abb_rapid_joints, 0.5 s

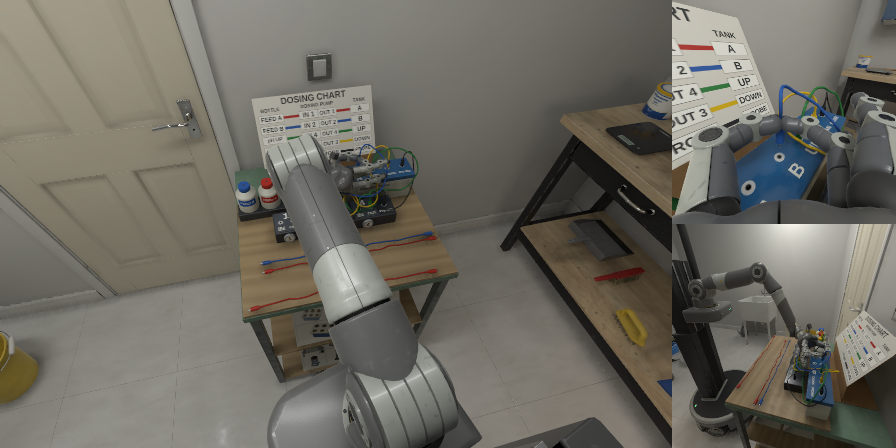R joints 3 71 -10 82 89 -80 92, 758 -362 945, 40 -92 -2, -92 -40 0, 0, tips 0 -15 158, 30 95 176, 0 5 161, -30 95 176. Torso joints 800. Base. Head -28 50. Camera 8 121 1664, 57 -30 -77, -46 -89 0
MoveAbsJ [3.1,70.8,-10.5,81.9,89.2,-79.9,92.4], vmax, fine, tool0;
g_MoveTo 0.0;
Set_thumb [0.0,-15.1,158.4];
Set_index [30.3,95.3,176.2];
Set_middle [0.0,5.2,161.1];
Set_ring [-30.3,94.8,175.8];
Set_torso [799.6];
Set_base [0.0,0.0,0.0];
Set_head [-27.5,50.3];

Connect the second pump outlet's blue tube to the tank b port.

MoveAbsJ [2.9,72.0,-10.6,81.4,89.5,-80.3,93.1], vmax, fine, tool0;
Set_thumb [0.0,1.2,147.9];
Set_middle [0.0,-20.8,141.1];
Set_ring [-30.3,94.9,175.6];
